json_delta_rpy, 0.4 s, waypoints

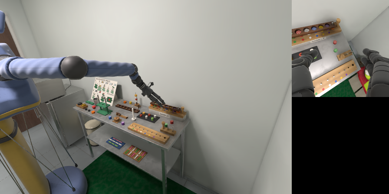R 921 -663 1117, 50 -29 -82, -20 -96 21, 136, tips 0 -80 177, 15 78 179, -15 78 179. Base. Camera 197 -1514 1702, 53 73 -43, 79 -61 -8

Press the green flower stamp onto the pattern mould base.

{"arm": {"position": {"x": 34.3, "y": -19.7, "z": -85.0}, "rotation": {"roll": 3.8, "pitch": 8.1, "yaw": 4.6}, "grip": 0.71, "thumb": {"thumb_x": 0.0, "thumb_y": 11.0, "thumb_z": -0.1}, "index": {"index_x": 0.0, "index_y": -18.2, "index_z": -0.3}, "middle": {"middle_x": 0.0, "middle_y": -18.2, "middle_z": -0.3}}, "base": {"forward": -0.1, "left": -0.1, "turn_left": 0.0}}
